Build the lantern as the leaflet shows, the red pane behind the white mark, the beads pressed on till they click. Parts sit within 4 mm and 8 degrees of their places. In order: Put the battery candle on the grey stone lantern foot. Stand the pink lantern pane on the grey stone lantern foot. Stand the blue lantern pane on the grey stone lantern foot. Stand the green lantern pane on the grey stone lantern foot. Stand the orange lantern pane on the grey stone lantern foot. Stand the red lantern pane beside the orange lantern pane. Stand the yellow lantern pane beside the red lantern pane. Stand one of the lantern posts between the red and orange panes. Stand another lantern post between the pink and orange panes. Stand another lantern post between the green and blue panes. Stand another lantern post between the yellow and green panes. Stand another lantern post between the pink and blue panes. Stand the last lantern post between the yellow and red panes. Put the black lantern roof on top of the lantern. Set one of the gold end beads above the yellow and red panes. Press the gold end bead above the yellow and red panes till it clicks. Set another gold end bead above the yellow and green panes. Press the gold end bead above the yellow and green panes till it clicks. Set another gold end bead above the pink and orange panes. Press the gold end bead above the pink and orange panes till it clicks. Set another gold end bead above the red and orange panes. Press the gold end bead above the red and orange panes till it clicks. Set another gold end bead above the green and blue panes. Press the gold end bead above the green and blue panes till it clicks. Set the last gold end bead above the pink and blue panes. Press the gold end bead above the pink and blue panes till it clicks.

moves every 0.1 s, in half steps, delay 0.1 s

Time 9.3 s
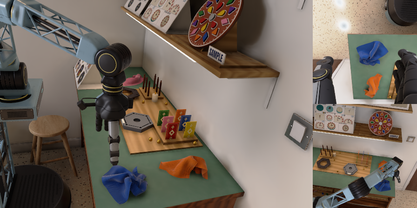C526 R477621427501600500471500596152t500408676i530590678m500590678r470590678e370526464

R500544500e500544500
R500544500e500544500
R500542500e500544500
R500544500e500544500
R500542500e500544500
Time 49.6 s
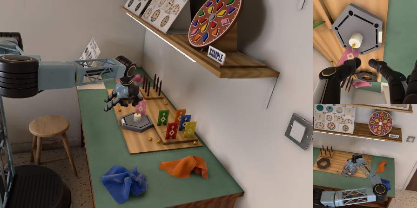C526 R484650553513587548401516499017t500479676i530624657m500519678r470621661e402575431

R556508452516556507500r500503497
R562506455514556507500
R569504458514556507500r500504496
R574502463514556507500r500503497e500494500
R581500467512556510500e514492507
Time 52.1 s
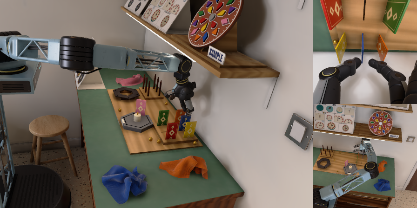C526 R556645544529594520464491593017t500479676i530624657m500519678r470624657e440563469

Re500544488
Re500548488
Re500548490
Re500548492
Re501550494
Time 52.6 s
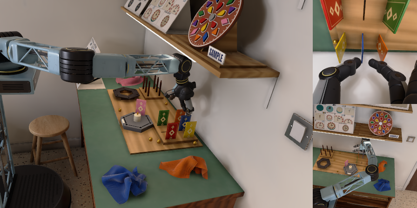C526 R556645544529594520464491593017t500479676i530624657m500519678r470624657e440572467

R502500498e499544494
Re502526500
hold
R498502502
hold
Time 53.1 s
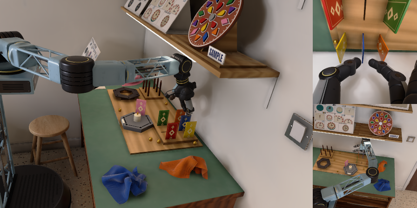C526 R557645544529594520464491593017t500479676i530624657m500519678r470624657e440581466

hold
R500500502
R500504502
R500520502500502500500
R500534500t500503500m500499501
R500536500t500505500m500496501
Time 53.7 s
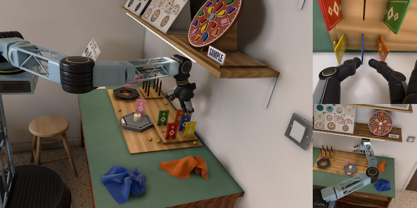C526 R557647544529594520465491593017t500479676i530624657m500519678r470624657e440581466

R500524500t500505500
R498514500t500505500m500494500
R498510500t500505500m500494500
Rt500505500m500494500
Rt500505500m500494500
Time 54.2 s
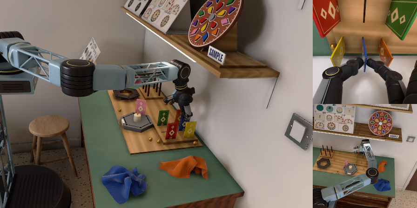C526 R556653545529594520465491593002t500486676i530624657m500512679r470624657e440584466

Rt500502499m500496498
Rt500515493i500498502m500476487r500496504
Rt500527484i500494505m500458472r500493506
Rt500534478i500491508m500451462r500493506
Rt500533479i500491507m500451463r500492506
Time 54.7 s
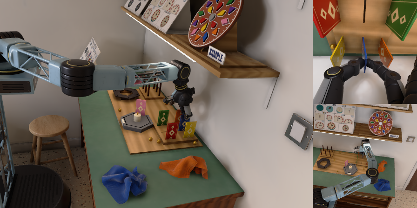C526 R556653545529594520465491593000t500489675i530619662m500509677r470619662e440584466

R500498498t500532480i500492506r500492506
Ri500492506r500492506
Ri500492505r500492505
R500500498i500493504r500492505
Ri500497502r500492505
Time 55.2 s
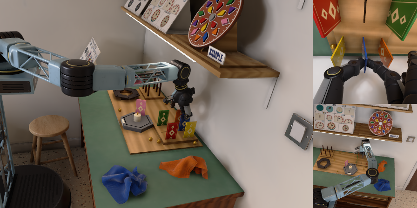C526 R556652544529594520465491593000t500489674i530608670m500509677r470608669e440584466

Ri500495503r500492505
R500486500
R500466500i500497501
R489460498500496500500i500498501r500499500
R476472495500488500500i500498501
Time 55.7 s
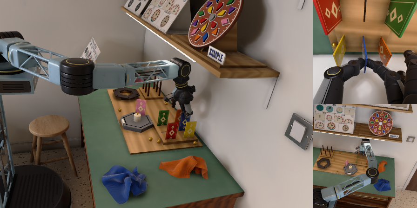C526 R556647544529594520464491593000t500489674i530602673m500509677r470599675e440581465

R453486491500474500500i500496502r500499500e470506461
R432488485500460500500i500497501r500497501e461512451
R413488483500450500500e454516442
R406488480500446500500i500498501r500497501
R405488483500442502500i500497501r500498501
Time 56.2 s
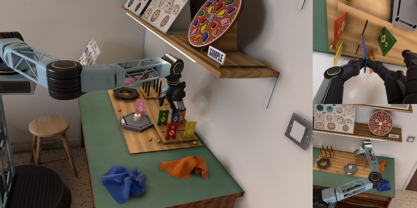C526 R541644541523593528439492579000t500489674i530598675m500509677r470596676e432583456

R404496481500442502500
R412494487500440502500e464522464
R419496492500440502500
R434500507501438504500
R449500520501438504500
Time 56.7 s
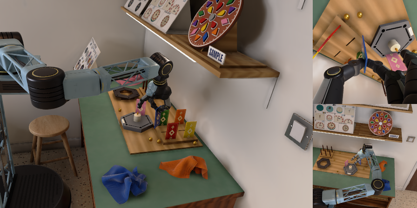C526 R518643538507593535408492539000t500489674i530595676m500509677r470595676e421587445

R461502538500438502500e527512525
R471502551500440502500e540516539
R482502565498442502500
R491502575498446502500
R496506572498454502500
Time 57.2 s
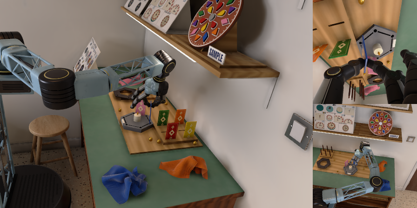C526 R510643549488593533401491487000t500489674i530595676m500509677r470595676e428590451

R499506557500464500500
R499508537500478500500
R498512519500490500500
R499508506
R500504502
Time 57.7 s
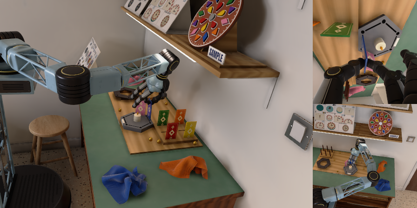C526 R509646560480594529407491465000t500489674i530595676m500509677r470595676e438590462

R500500502500500500500
hold
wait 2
R498500500
R496504501
R496508501500498500500
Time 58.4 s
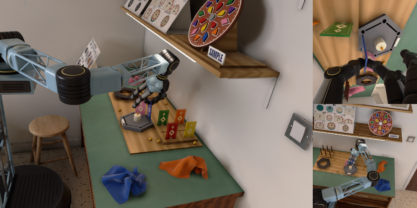C526 R509646560480594529407491465000t500489674i530595676m500509677r470595676e438590463

R498510500
R502510500
R502510500e500516502
R502512500500500502500e500514502
R502512500e506510507
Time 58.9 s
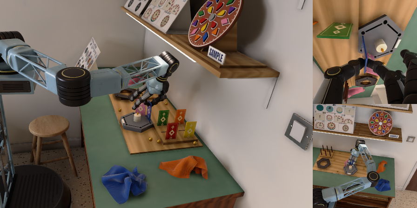C526 R509649560479593529407490464000t500489674i530595676m500509677r470595676e438593463

R504512499501500504500
R504508499
R502508500
R500502500498500500500
hold
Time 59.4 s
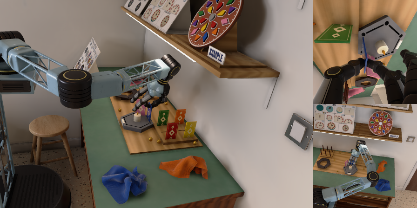C526 R510651560477593529407488464000t500489674i530595676m500509677r470595676e438594464

R500498500
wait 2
R500500502t500522488m500465479
R500502502t500505498m500491497
Rt500499500m500499500
R500502500m500501500
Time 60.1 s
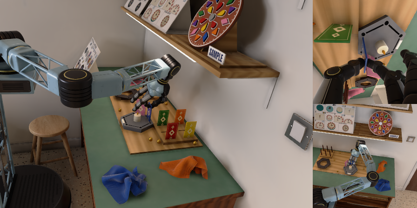C526 R510651560477593529407488464000t500488675i530595676m500510678r470595676e439594464

Rt500500499
R500500500t500500499m500500499
R498498500t500497499m500502499
R498492500t500492500i500512494m500508499r500512494
R500476500t500490501i500517491m500509500r500519490
R500462500t500494501i500517490m500506500r500519489
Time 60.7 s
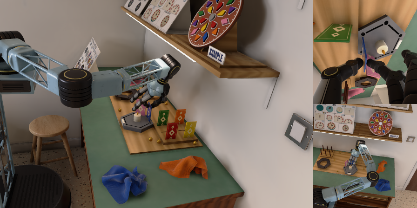C526 R510650560477593529407488464009t500483675i530601673m500516677r470601674e439593464

R500466498502508498500t500498501i500516489m500502501r500513491
R501480496502518498500i500514490r500507495
R504490491503532495500i500510492r500505496
R506490491503544493500i500506495r500505496e467504460
R504490491504554491500r500506495
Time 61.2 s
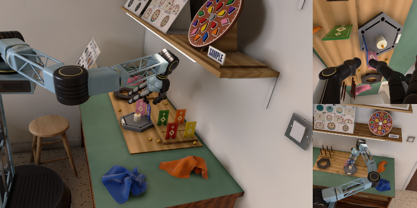C526 R511644559487593534402492484017t500479676i530623658m500519678r470619662e434590459

R506488489505558493500r500506495
R508488488503558495500
R512488487502558500500
R520492486499556504500e487480486
R525494483494556511500e503472504
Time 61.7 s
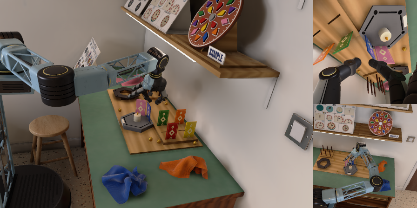C526 R513642557506593537405494529017t500479676i530625657m500519678r470625657e427587451

R532500485494556511500e508470509
R534506489493558507500e511472512
R534512489495558505500e508472511
R533512489496558503500e508478511
R531504492498556500500
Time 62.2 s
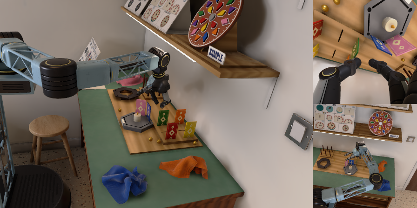C526 R522643553515595528431490572017t500479676i530625657m500519678r470625657e429580452

R525502495498552500500
R520500498498542500500
R514502499498532500500
R508504498498520500500
R504506499
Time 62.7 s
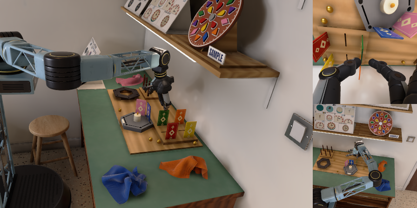C526 R527644552523596519463490593017t500479676i530625657m500519678r470625657e431575455

R500506502500502500500
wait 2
R500500500
hold
R500510500
R498526500
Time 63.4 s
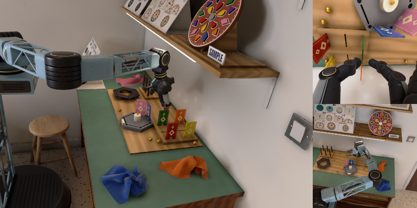C526 R528645552523596518465491593017t500479676i530625657m500519678r470625657e431575456

R498536500t500503500m500496500
R500532500t500505500m500495500
R500522500m500495500e502520500
R500514500t500505500m500495500
R500508500t500505500m500495500
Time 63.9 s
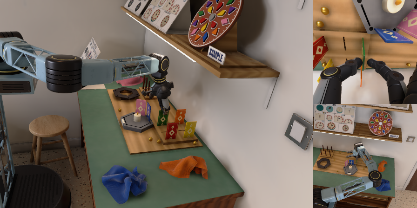C526 R528651552523596518465491593009t500482676i530625657m500515678r470625657e432578456

Rt500505500m500495500
R500500498t500505500m500495500
Rt500501500m500498499
Rt500512494i500497502m500479489r500498502
R500496500t500525486i500494505m500461475r500494505
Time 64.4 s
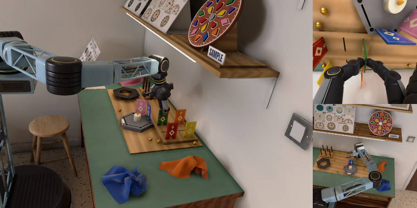C526 R528652551523596518465491593001t500487676i530625657m500511679r470625657e432579455

R498480502t500534478i500493506m500451462r500492507
R498460500t500532480i500492506m500452464r500492506
R487450496500492500500t500532480i500492506m500451464r500492506
R474454491500482500500i500492506r500492506
R452466483500468500500i500492505r500492505
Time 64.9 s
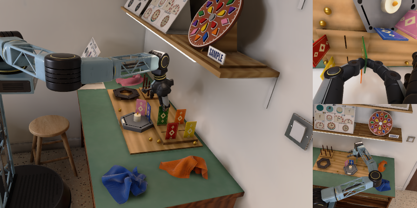C526 R527646551523596519464491593000t500489674i530615665m500509677r470615665e431575455

R436478476500458500500i500492505r500492505e459508457
R426490476500452500500i500492505r500493504e456518456
R426502478500454502500i500492505r500492504e457522458
R440510484500460502500i500492504r500493504e465522466
R458522486500468502500i500495502r500494503
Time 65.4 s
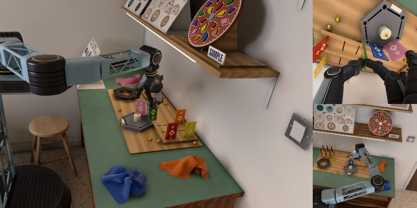C526 R511641546516596525434491575000t500489674i530603673m500509677r470604672e421576445

R478524492500480502500i500497501r500495502
R491522498500490502500i500496501
Rr500497501
hold
R502500500
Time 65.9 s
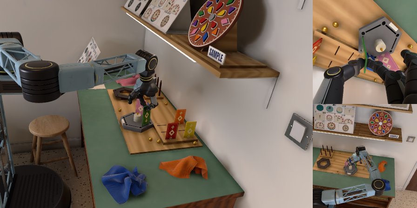C526 R505646545511596527423491563000t500489674i530595676m500509677r470596676e418581442

hold
hold
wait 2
R498500502
hold
hold
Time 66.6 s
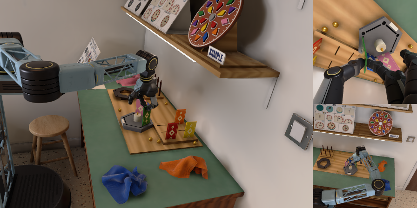C526 R505646545511596527423491563000t500489674i530594676m500509677r470595676e418581442

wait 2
R498500502
hold
R498504502
R498508500
R498510500
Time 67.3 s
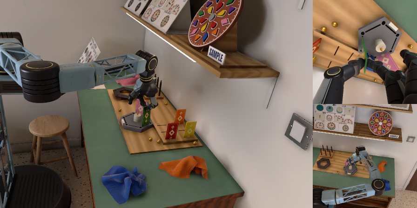C526 R505647545511596527423491563000t500489674i530594676m500509677r470595676e418581442

R500510498
R502512498500500502500
R504512497503500504500
R504512497
R502510498502500502500
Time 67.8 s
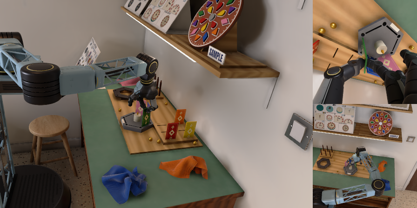C526 R506650545509595529423489563000t500489674i530594676m500509677r470595676e418583442

hold
R500502500
hold
hold
R500500498
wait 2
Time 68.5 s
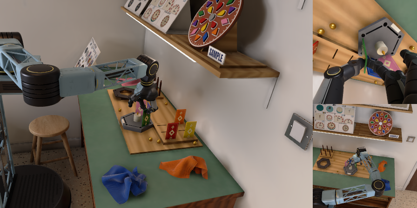C526 R506651544509595529423488563000t500489674i530594676m500509677r470595676e418584442

hold
R500502500t500517491m500472485
Rt500499500m500499500
R500502500m500500501
R500502500m500501500
Rt500500499
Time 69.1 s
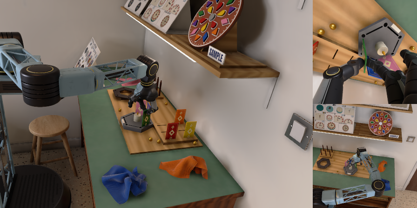C526 R506651544509595529423488563001t500487675i530594676m500511678r470595676e418584442

R500498500i500502499m500501499r500502499
R500496500t500495500i500506498m500505499r500505497
R500492500t500491500i500517491m500508499r500515492
R500478500t500491501i500520489m500507500r500517490e500496500
R502462502t500495501i500519488m500504501r500520487
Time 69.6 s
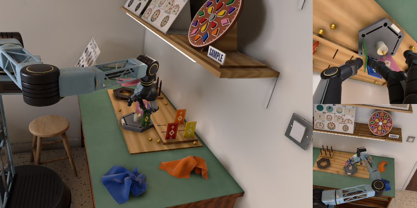C526 R506649544509595529423488563014t500480675i530609669m500518677r470607669e418583442

R515456503502506498500t500499501i500514490m500501501r500515489
R532462508505516493500i500509493
R556476515509526486500i500505495r500506495
R576490523514532477500i500503497e505518503
R588510529517538474500i500502498e509536506
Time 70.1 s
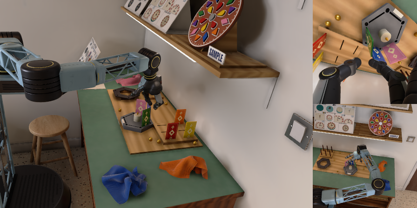C526 R514642546519593531431490572017t500479676i530622659m500519678r470623658e419580443

R590526531518544478500i500503497e519542514
R592530532514544489500e540526535
R593528536506540499500i500505496e563512561
R593508534496528511500
R584490534488516521500i500504496
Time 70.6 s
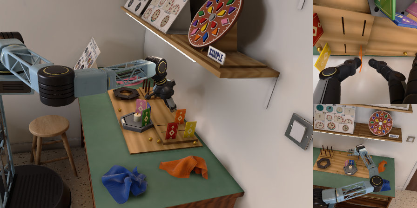C526 R540647555537589528461487591017t500479676i530624658m500519678r470624657e431586455

R569482527485508526500i500501499
R553484522486504521500
R533492512491502514500
R516500507495500507500
R505504503
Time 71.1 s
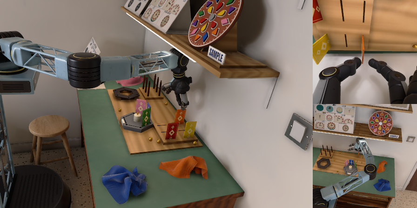C526 R551644560523596519466490593017t500479676i530625657m500519678r470624657e445579474

R500502502
hold
hold
hold
R498518498
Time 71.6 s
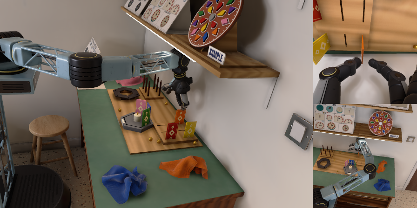C526 R552645560523596519466490593017t500479676i530625657m500519678r470624657e445579474

R498534498t500502500m500498500
R498538498498500500500t500505500m500495500
R498526500m500495500
R498518500t500505500m500495500
R500512498t500505500m500495500
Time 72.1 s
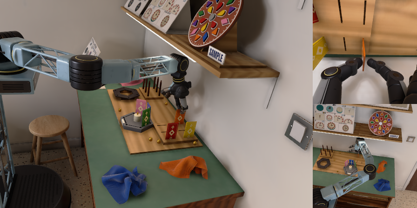C526 R551652560523596518466491593007t500484676i530625657m500514678r470624657e446582474

Rt500505500m500495500
Rt500505500m500495500
Rt500501500m500499500
R500500500t500513494i500496503m500479490r500497503
Rt500525486i500493506m500461475r500494505
Rt500534478i500493506m500450462r500492506
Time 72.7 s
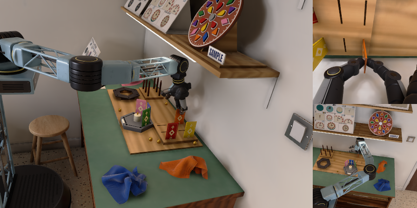C526 R551653559523596518466491593000t500487676i530624658m500510678r470624657e445582474

Ri500492506m500452463r500492506
R500498502i500492506m500451463r500492506
Ri500492506r500492505e500510500
R501498504t500532480i500492505r500492505
Ri500492505r500492505
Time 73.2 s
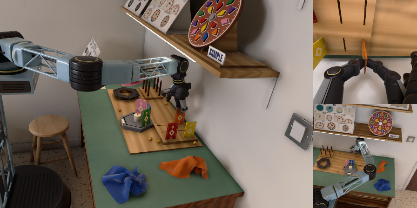C526 R551652560523596518465491593000t500489675i530612667m500509677r470612667e446583474

Ri500492505r500492505
R498500500i500492505r500492504
R498490500i500493504r500492504
R500470500i500496502r500493504
R493462504500498500500
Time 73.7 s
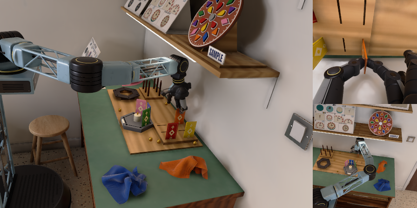C526 R551651560523596518466491593000t500489675i530600675m500509677r470599674e446582474

R482472510502496500500i500498500r500497502
R461488520502492498500
R439492531502486498500i500497501
R418492541502482498500
R408492547502480498500
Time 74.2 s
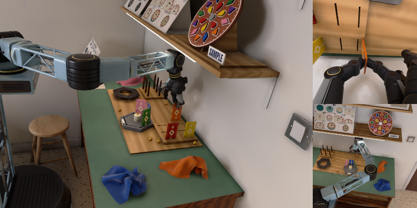C526 R542646565523595520459491591000t500489675i530596675m500509677r470595676e442579469

R404492550502480498500e483496475
R402490552502480498500e483498477
R402490552502480498500e486500480
R402488550502482498500e486498480
R398484543502482500500
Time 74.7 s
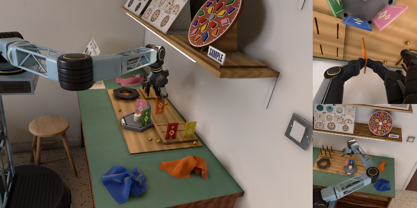C526 R520644576523594524445492583000t500489675i530595676m500509677r470595676e439578464

R396484531501482504500
R395484513499480506500
R396486492495480507500e473490469
R407492466495480507500
R427498439497480507500
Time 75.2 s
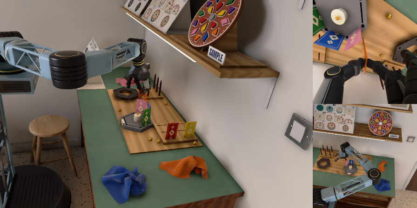C526 R494640582517595527433492573000t500489675i530595676m500509677r470595676e434575458

R449508429499482506500
R466520431501486504500e446526444
R480526451500492502500
R491526475500496502500
R498518492
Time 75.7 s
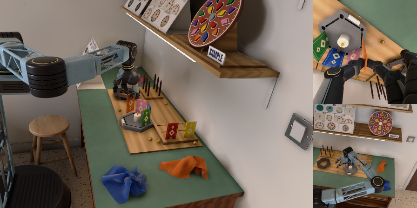C526 R481643567511595528424490564000t500489675i530595676m500509677r470595676e421578445

R500510500
R500502498498500500500
hold
hold
hold
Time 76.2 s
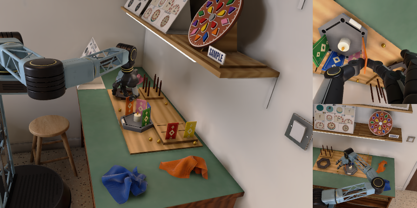C526 R481646566511596527423490563000t500489675i530595676m500509677r470595676e420579444

R498502500
R498504500
R498508500
R498510502
R498512502
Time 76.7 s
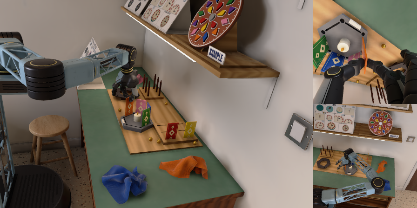C526 R480647566511596527423490563000t500489675i530595676m500509677r470595676e420579444

R500510500
R502510498502500502500
R502510498
R502512498502500502500
R502512498
